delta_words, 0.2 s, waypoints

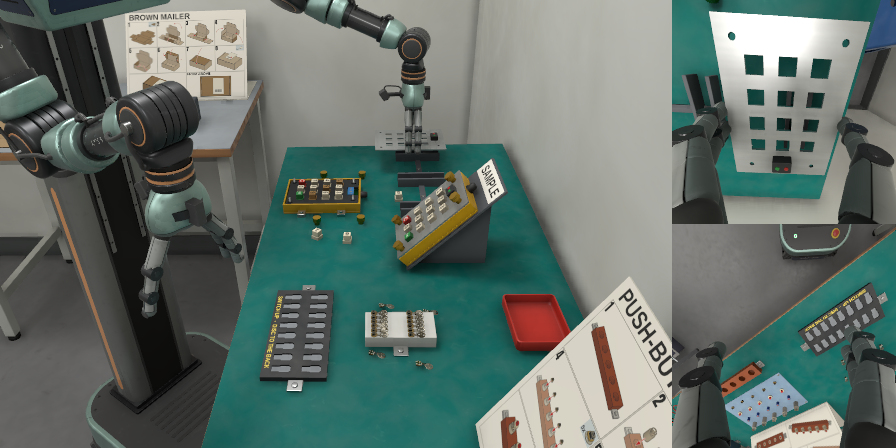R -218 477 629, 0 100 0, 61 0 80, 126, tips 0 -75 146, 12 74 147, -12 74 147. L 168 608 1360, 0 100 -1, 5 1 100, 119, tips 0 69 146, 12 -67 147, -12 -67 147. Base. Camera 679, -2 54 84, 100 4 0

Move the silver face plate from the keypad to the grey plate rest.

R right 0 tipaway 0 L right 20 down 6 away 16 tipaway 0 close 15t500484503i500513503m500512503 B500500500
